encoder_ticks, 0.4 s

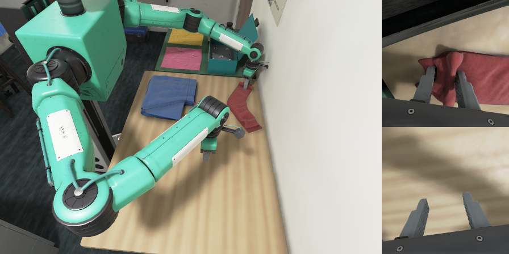R joints 89 57 -91 112 -91 88 -126, 538 -288 170, 0 1 -100, 0 -100 -1, 52. L joints 75 30 -87 52 87 -76 -6, 762 298 16, 1 -8 -100, -46 -89 7, 31. Torso joints 638. Base. Camera 504 -701 804, -4 63 -77, 100 9 3
3060,2702,1008,3318,1010,3048,615,52,2899,2390,1055,2637,3035,1186,1980,31,638,0,0,2048

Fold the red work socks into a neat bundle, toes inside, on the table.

3060,2701,1008,3317,1011,3048,615,52,2893,2392,1061,2642,3041,1192,1980,24,638,0,0,2048
